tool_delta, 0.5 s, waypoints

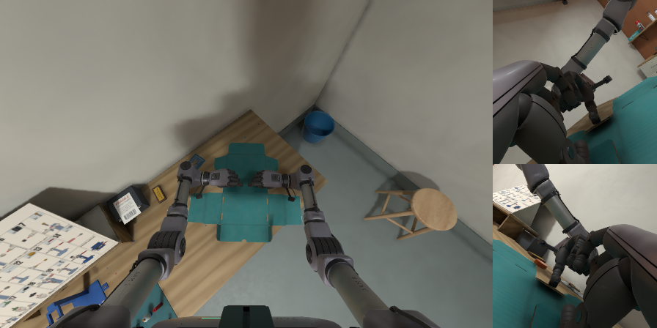R 30 804 204, -77 64 3, -64 -77 2, 29, tips 15 16 109, 24 76 109, 5 44 74, -11 40 66, -27 37 60. L -38 803 205, 76 64 -2, -64 76 2, 29, tips 15 -16 109, 24 -76 109, 5 -44 74, -11 -40 66, -27 -37 60. Base. Head 0 69. Camera 851, 0 93 36, 100 0 0

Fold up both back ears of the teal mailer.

R500500453505500500500t500500500i500500500m500500500r500500501l500500501 L500501454495500500501t500500500i500500500m500500500r500500500l500500500 B500500500 E500500
